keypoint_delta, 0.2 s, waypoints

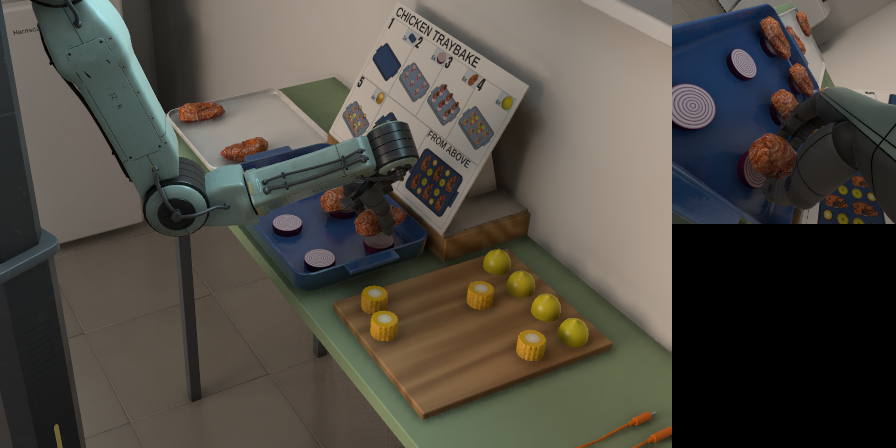R 97 982 1465, 30 94 17, -49 0 87, 49, tips 20 22 149, 31 91 150, 8 89 150, -13 51 67. Base. Camera 1900, 1 56 83, 100 -2 0

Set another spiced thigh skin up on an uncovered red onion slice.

R501518500492500512506500488t501513498i499495499m500494498r500500500 B500500500
